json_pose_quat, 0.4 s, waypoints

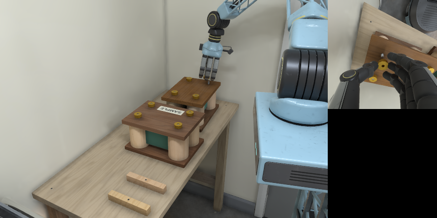R 382 -644 204, 15 4 -99, -8 100 3, 24, tips 0 -23 176, 30 21 177, 0 25 180, -30 12 176. Base. Camera 245 782 754, 22 -86 -47, -97 -24 -3
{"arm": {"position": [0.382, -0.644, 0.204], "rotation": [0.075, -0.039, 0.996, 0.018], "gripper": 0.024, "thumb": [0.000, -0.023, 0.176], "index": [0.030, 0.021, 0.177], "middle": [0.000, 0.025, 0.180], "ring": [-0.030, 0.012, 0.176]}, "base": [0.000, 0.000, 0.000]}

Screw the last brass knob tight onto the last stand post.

{"arm": {"position": [0.375, -0.646, 0.201], "gripper": 0.009, "thumb": [0.000, -0.015, 0.174], "index": [0.030, 0.023, 0.177], "middle": [0.000, 0.010, 0.175], "ring": [-0.030, 0.014, 0.177]}}
